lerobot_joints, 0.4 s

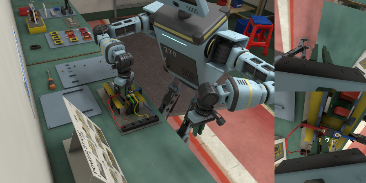R joints 105 23 -89 105 81 -90 158, 444 -57 97, 0 0 -100, -97 -25 0, 9. L joints 124 79 -102 120 -90 87 -65, 400 393 144, 1 0 -100, 96 -28 1, 15. Torso joints 431. Base. Camera 1088 751 911, -53 -59 -61, -76 65 3
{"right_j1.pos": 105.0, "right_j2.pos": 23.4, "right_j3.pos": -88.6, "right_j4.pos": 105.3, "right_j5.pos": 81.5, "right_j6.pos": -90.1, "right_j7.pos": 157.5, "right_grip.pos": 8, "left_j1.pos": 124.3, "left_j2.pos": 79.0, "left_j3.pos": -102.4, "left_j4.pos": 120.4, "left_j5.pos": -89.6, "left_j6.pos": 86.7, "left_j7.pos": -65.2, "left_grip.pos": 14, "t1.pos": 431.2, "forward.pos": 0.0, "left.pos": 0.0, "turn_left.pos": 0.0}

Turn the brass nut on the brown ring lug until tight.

{"right_j1.pos": 105.6, "right_j2.pos": 23.6, "right_j3.pos": -89.4, "right_j4.pos": 105.6, "right_j5.pos": 81.7, "right_j6.pos": -89.2, "right_j7.pos": 139.8, "right_grip.pos": 17, "left_j1.pos": 124.2, "left_j2.pos": 79.0, "left_j3.pos": -102.4, "left_j4.pos": 120.4, "left_j5.pos": -89.6, "left_j6.pos": 86.7, "left_j7.pos": -65.2, "left_grip.pos": 14, "t1.pos": 431.4, "forward.pos": 0.0, "left.pos": 0.0, "turn_left.pos": 0.0}
